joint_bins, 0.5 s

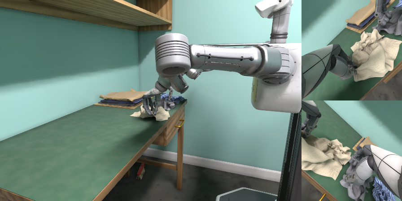R joints 71 49 -75 125 41 -78 82, 613 -63 878, 3 1 -100, 98 22 3, 44, tips 14 21 134, 25 81 135, 6 81 135, -11 82 131. L joints 83 63 -97 129 39 -62 93, 600 146 853, 0 0 -100, -99 16 0, 0, tips 16 -37 134, 25 -50 134, 6 -50 135, -11 -52 131. Torso joints 610. Base. Camera 194 1063 1171, 40 -88 -25, -91 -41 -1

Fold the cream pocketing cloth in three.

130 116 120 121 122 125 138 92 128 128 128 128 126 128 128 127 128 128 127 128 129 129 128 129 130 128 127 0 128 128 128 128 128 128 128 128 128 128 128 128 125 128 128 128
